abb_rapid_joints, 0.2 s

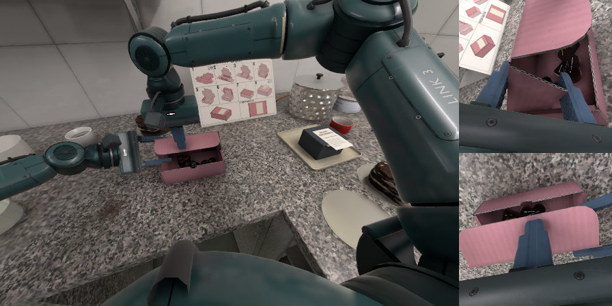R joints 119 9 -105 87 114 -81 74, 450 18 159, 9 0 -100, 1 100 0, 0. L joints 79 56 -91 106 136 -22 71, 508 77 103, 33 -88 -34, -70 1 -71, 54. Torso joints 358. Base. Head -15 42. Camera 110 -22 413, 72 -19 -67, -26 -97 0
T_ROB_R: MoveAbsJ [118.7,9.3,-105.3,87.4,114.1,-80.9,73.5], vmax, fine, tool0;
T_ROB_R: g_MoveTo 0.0;
T_ROB_L: MoveAbsJ [79.3,56.3,-91.0,106.1,136.4,-22.2,71.4], vmax, fine, tool0;
T_ROB_L: g_MoveTo 54.5;
Set_torso [358.1];
Set_base [0.0,0.0,0.0];
Set_head [-15.1,42.0];

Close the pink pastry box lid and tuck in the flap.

T_ROB_R: MoveAbsJ [119.8,9.5,-108.8,92.3,108.8,-74.8,77.7], vmax, fine, tool0;
T_ROB_R: g_MoveTo 0.1;
T_ROB_L: MoveAbsJ [80.1,56.2,-91.5,106.0,136.2,-22.3,72.4], vmax, fine, tool0;
T_ROB_L: g_MoveTo 51.9;
Set_base [0.0,-0.1,0.0];
Set_head [-15.2,42.0];
